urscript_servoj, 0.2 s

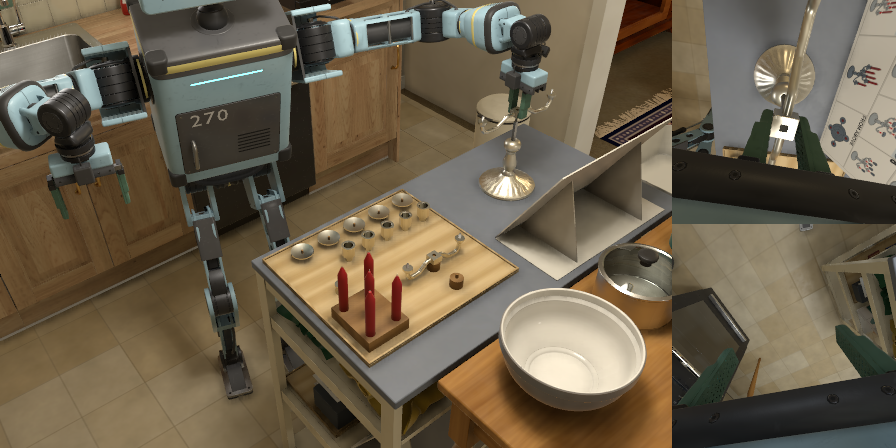R joints 134 72 -95 121 -74 101 -130, 379 -346 290, 0 0 -100, 0 100 0, 110. L joints 133 94 -101 81 87 -102 -92, 337 683 231, 0 -1 -100, 98 19 -1, 26. Torso joints 461. Base. Camera 1551 -259 1077, -73 26 -63, 37 93 -4
servoj([2.3320, 1.2561, -1.6582, 2.1152, -1.2949, 1.7661, -2.2608]) # right
rq_move(0) # right
servoj([2.3169, 1.6432, -1.7546, 1.4169, 1.5134, -1.7873, -1.6129]) # left
rq_move(195) # left
set_torso([0.461])
set_base([0.000, 0.000, 0.0000])

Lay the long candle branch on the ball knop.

servoj([2.3317, 1.2569, -1.6583, 2.1153, -1.2952, 1.7659, -2.2614]) # right
servoj([2.3073, 1.6464, -1.7603, 1.4200, 1.5160, -1.7724, -1.6123]) # left
rq_move(254) # left
set_base([0.000, 0.000, -0.0001])
